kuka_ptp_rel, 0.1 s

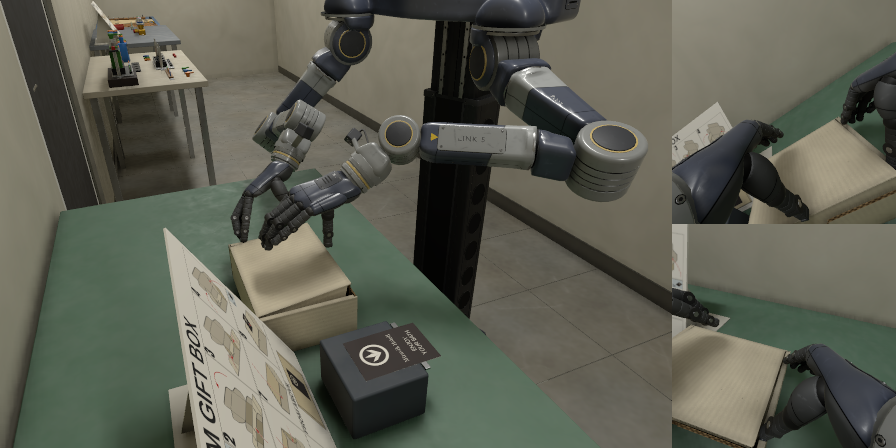R joints 32 41 -82 109 7 -83 96, 484 -13 868, 18 45 -88, 91 -42 -3, 95, tips 16 -8 124, 21 101 126, 4 101 125, -13 102 122, -28 101 104. L joints 59 71 -98 113 32 -45 52, 516 117 916, 27 -19 -95, -89 32 -32, 96, tips 15 12 123, 21 -106 124, 3 -106 126, -13 -106 121, -28 -105 102. Torso joints 542. Base. Camera 946 689 1328, -59 -65 -48, -73 68 -2

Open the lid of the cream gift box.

R: GRIP(79.7)
R: SET_thumb({thumb_x -0.3, thumb_y 1.2, thumb_z 0.1})
L: PTP_REL {A1 0.40, A2 -0.59, A3 -0.22, A4 0.46, A5 -1.21, A6 -0.01, A7 0.13}
